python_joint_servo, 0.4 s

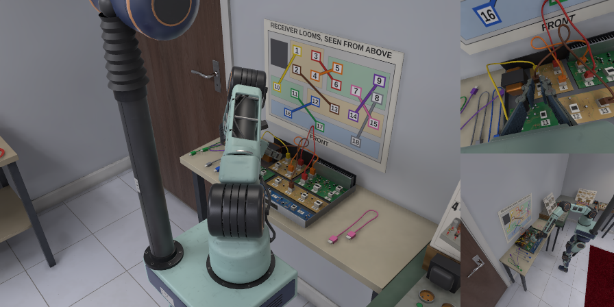R joints -42 67 15 80 -102 45 -50, 594 446 79, 75 1 -66, 1 -100 0, 15. Torso joints 444. Base. Camera -393 -520 991, 52 65 -55, 75 -66 -6
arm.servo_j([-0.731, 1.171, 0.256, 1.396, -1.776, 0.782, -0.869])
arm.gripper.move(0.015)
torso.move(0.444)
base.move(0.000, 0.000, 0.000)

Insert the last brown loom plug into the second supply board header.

arm.servo_j([-0.752, 1.211, 0.265, 1.335, -1.702, 0.839, -0.915])
arm.gripper.move(0.000)
